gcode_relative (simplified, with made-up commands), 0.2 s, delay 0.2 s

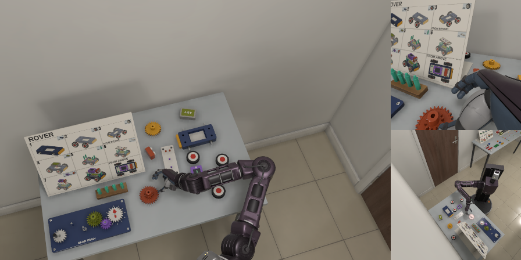R 479 -240 86, 39 53 -75, 81 -59 0, 50, tips 12 8 105, 20 71 106, 5 70 105, -8 34 56, -18 32 50. Base. Camera 32 224 1646, 25 -43 -87, -84 -55 2

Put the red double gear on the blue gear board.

G91 G1 X3.3 Y4.4 Z-6.3 A0.0 B0.0 C0.0 S44.1
M100 (thumb) 0.9 3.9 0.0
M100 (index) 0.0 -4.4 0.0
M100 (middle) 0.1 -4.5 0.2
